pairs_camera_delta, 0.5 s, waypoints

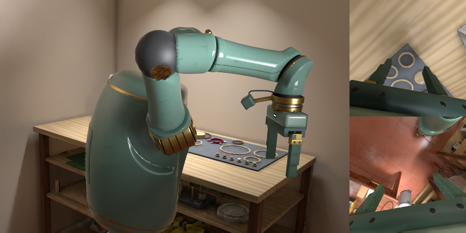R 237 102 902, -5 97 22, -13 -23 97, 110. L -53 33 1935, -6 97 23, 2 -23 97, 69. Base. Camera 565, 5 -97 -22

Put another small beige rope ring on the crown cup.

R: position x=+0 y=+0 z=+0 | L: position x=+70 y=+48 z=-37 rotation rx=-0.4 ry=+0.1 rz=-0.5 | base forward=+0 left=+0 turn_left=+0.0
